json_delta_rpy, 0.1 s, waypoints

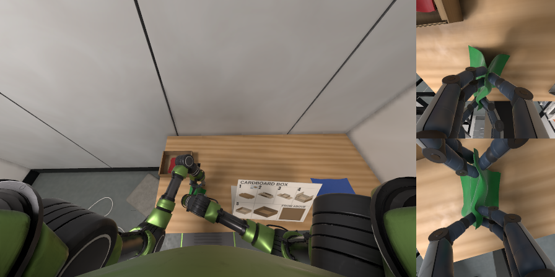R 260 80 93, 21 -9 -97, -19 -98 5, 0, tips 0 -22 144, 12 -4 144, -12 -5 144. L 346 70 93, -21 9 -97, -19 -98 -5, 0, tips 0 12 146, 12 -6 146, -12 -3 148. Base. Camera 103 0 971, 56 0 -83, -1 -100 0

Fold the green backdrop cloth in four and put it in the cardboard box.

{"right": {"position": {"x": 3.4, "y": 0.1, "z": 23.5}, "rotation": {"roll": -2.1, "pitch": 0.3, "yaw": -0.1}, "thumb": {"thumb_x": 0.0, "thumb_y": 3.5, "thumb_z": -0.8}, "index": {"index_x": 0.0, "index_y": -3.0, "index_z": -1.5}, "middle": {"middle_x": 0.0, "middle_y": -2.4, "middle_z": -1.2}}, "left": {"position": {"x": 3.4, "y": 2.1, "z": 23.6}, "rotation": {"roll": 2.1, "pitch": -0.1, "yaw": -0.6}, "thumb": {"thumb_x": 0.0, "thumb_y": -14.8, "thumb_z": -6.8}, "index": {"index_x": 0.0, "index_y": 8.9, "index_z": -3.4}, "middle": {"middle_x": 0.0, "middle_y": 14.0, "middle_z": -6.4}}, "base": {"forward": 0.1, "left": 0.3, "turn_left": 0.1}}
